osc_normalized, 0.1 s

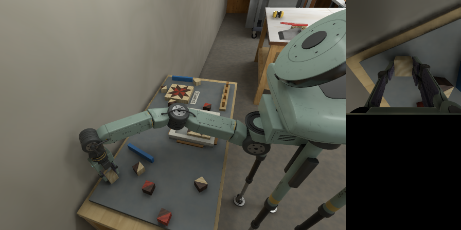R 869 200 900, 1 -1 -100, -52 -85 0, 41. Base. Camera 457 563 1647, 17 -72 -68, -98 -17 -7

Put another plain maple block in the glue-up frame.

[-0.010, -0.014, 0.040, 0.001, 0.001, 0.005, 0.45, 0.000, 0.000, 0.000]
